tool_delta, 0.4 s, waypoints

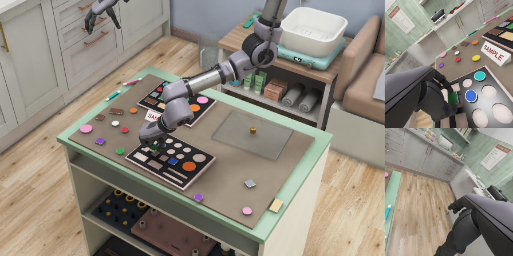R -353 1012 1795, 0 100 0, -96 0 -29, 96, tips 15 -12 123, 26 105 124, 5 106 125, -16 106 122, -40 102 103. L -127 1167 1258, 0 100 0, 93 0 -37, 12, tips 15 -28 124, 22 -66 125, 5 -45 65, -12 -42 58, -27 -39 52. Base. Camera 1222, 0 65 76, 100 0 0

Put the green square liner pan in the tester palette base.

R500500500500500500500 L500500509500500500488t501494499i499506498m500500500r500500500l500500500 B500500500
